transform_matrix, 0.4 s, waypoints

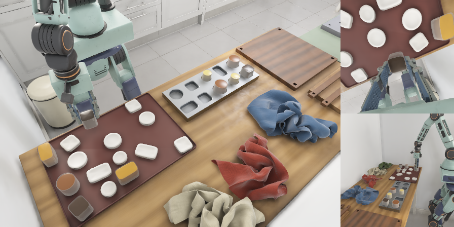R 352 -183 88, 0 0 -100, -21 -98 0, 44. Base. Camera 868 -256 669, -48 40 -78, 62 79 2
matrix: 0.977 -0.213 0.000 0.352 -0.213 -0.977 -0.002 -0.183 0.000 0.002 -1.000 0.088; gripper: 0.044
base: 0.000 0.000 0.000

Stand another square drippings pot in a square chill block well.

matrix: 0.989 -0.146 0.000 0.376 -0.146 -0.989 -0.001 -0.032 0.000 0.001 -1.000 0.107; gripper: 0.034
